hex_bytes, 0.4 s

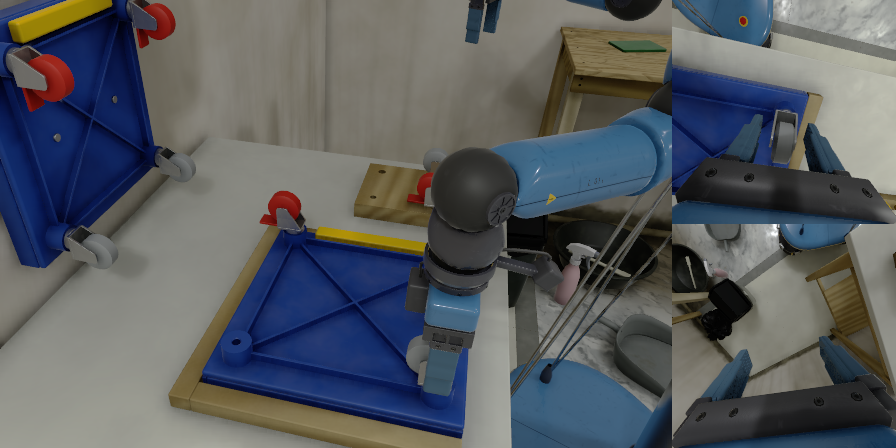R 339 354 1285, 0 100 0, -56 0 -83, 94. L 127 477 423, -1 100 0, -22 0 -98, 58. Base. Camera 580, 1 57 82, 100 -2 0

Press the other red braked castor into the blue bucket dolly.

8008008008008008000007886CF56080080080060C800800800
